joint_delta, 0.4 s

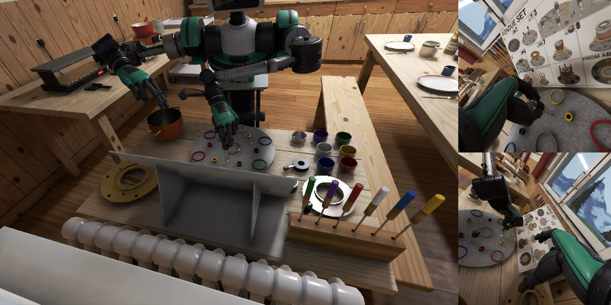R joints 79 76 -42 107 113 -64 -28, 545 -250 944, 14 21 -97, 55 79 25, 96, tips 15 -12 123, 23 106 124, 6 106 125, -10 40 67, -21 39 60. L joints 111 9 -98 95 49 -102 113, 575 -27 809, 16 8 -98, -85 -49 -18, 16, tips 15 -32 124, 24 -63 125, 7 -64 124, -10 -42 56, -22 -42 51. Torso joints 117. Base. Camera 1123 77 1261, -73 -12 -67, -10 99 -7

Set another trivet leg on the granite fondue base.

Rt500500500i500500500m500500500r500500500l500500500 L493496504482512505482485t504467484i497518493m499517492r500500500l500500500 B500500500
